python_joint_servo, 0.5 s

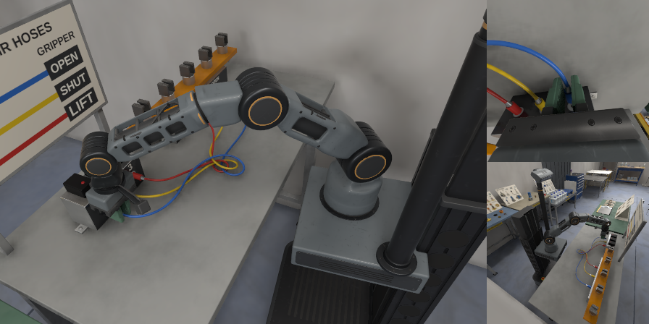R joints -28 45 63 -3 67 37, 585 273 906, 8 -1 -100, 14 99 0, 14. Torso joints 410. Base. Camera 122 696 1551, 24 -70 -68, -96 -29 -4
arm.servo_j([-0.494, 0.793, 1.108, -0.050, 1.173, 0.651])
arm.gripper.move(0.014)
torso.move(0.410)
base.move(0.000, 0.000, 0.000)

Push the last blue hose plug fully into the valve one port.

arm.servo_j([-0.484, 0.826, 1.050, -0.049, 1.201, 0.639])
arm.gripper.move(0.000)
